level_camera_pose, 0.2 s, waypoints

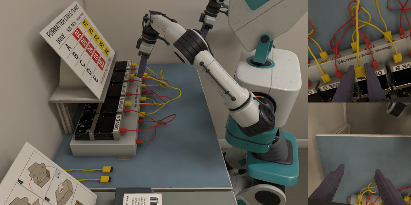R 235 510 1212, -26 97 4, -14 0 -99, 70. L -69 539 956, -25 97 4, -17 0 -99, 23. Base. Camera 722, -1 60 80, 100 1 0
R559628553474597504486500401070 L483635489475597504483500401023 B500500500

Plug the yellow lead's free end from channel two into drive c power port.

L477644492474596500499500400000
